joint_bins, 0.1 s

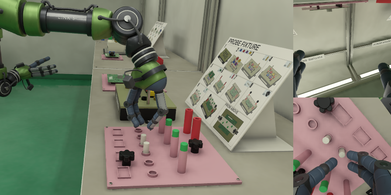R joints 6 -5 94 -25 -58 -138, 473 -298 65, -2 2 -100, -76 65 2, 17, tips 0 -17 146, 12 17 147, -12 17 147. L joints -8 -20 22 -113 -108 93, 148 365 80, 91 27 31, -32 94 14, 126, tips 0 75 145, 12 -74 147, -12 -74 147. Torso joints 816. Base. Camera 355 -961 325, 17 94 -28, 99 -16 6

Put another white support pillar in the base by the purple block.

128 128 128 128 128 128 34 128 128 128 128 128 128 128 128 128 128 128 128 128 128 128 255 128 128 128 128 128 128 128 128 128 128 128 128 128
